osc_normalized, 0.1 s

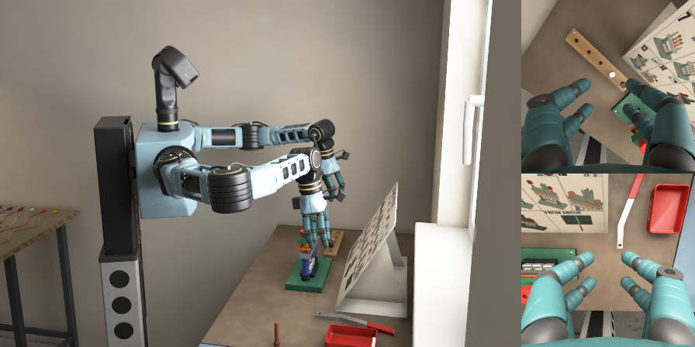R 443 -278 991, 16 -6 -98, -34 -94 0, 31, tips 19 -24 131, 19 24 131, -19 24 131, -19 -24 131. L 572 120 989, 16 6 -98, 34 -94 0, 41, tips 19 28 131, 19 -29 131, -19 -28 131, -19 28 131. Base. Camera 108 -1735 1581, 12 96 -26, 99 -13 -2

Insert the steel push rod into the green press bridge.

[0.000, 0.000, 0.000, 0.000, 0.000, 0.000, 0.43, 0.000, 0.000, 0.000, 0.000, 0.000, 0.000, 0.000, 0.000, 0.000, 0.000, 0.000, 0.000, 0.002, 0.005, -0.038, 0.004, 0.030, -0.167, 0.43, 0.000, 0.000, 0.000, 0.000, 0.000, 0.000, 0.000, 0.000, 0.000, 0.000, 0.000, 0.000, 0.000, 0.000, 0.000]
